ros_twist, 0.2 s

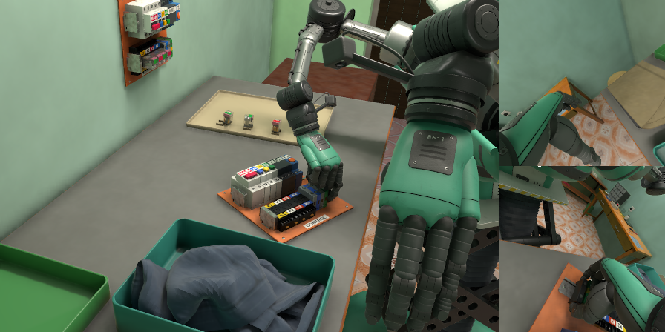R 374 2 36, 1 1 -100, -55 84 0, 29, tips 16 16 124, 15 75 125, 6 44 66, -10 42 59, -22 41 53. L 470 577 327, -1 1 -100, -42 -91 -1, 96, tips 15 12 123, 21 -106 124, 4 -106 125, -13 -107 122, -28 -104 102. Base. Camera 641 903 628, -9 -86 -50, -100 8 4

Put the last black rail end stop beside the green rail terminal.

right_twist: {linear: {x: 0.000, y: 0.000, z: 0.000}, angular: {x: 0.00, y: 0.00, z: 0.00}}
right_gripper: {position: 0.013}
right_thumb: {thumb_x: -0.002, thumb_y: -0.009, thumb_z: 0.004}
right_index: {index_x: 0.001, index_y: 0.009, index_z: 0.004}
right_middle: {middle_x: 0.000, middle_y: 0.000, middle_z: 0.000}
right_ring: {ring_x: 0.000, ring_y: 0.000, ring_z: 0.000}
right_little: {little_x: 0.000, little_y: 0.000, little_z: 0.000}
left_twist: {linear: {x: 0.000, y: 0.000, z: 0.000}, angular: {x: 0.00, y: 0.00, z: 0.00}}
left_gripper: {position: 0.096}
left_thumb: {thumb_x: 0.000, thumb_y: 0.000, thumb_z: 0.000}
left_index: {index_x: 0.000, index_y: 0.000, index_z: 0.000}
left_middle: {middle_x: 0.000, middle_y: 0.000, middle_z: 0.000}
left_ring: {ring_x: 0.000, ring_y: 0.000, ring_z: 0.000}
left_little: {little_x: 0.000, little_y: 0.000, little_z: 0.000}
cmd_vel: {linear: {x: 0.000, y: 0.000}, angular: {z: 0.00}}
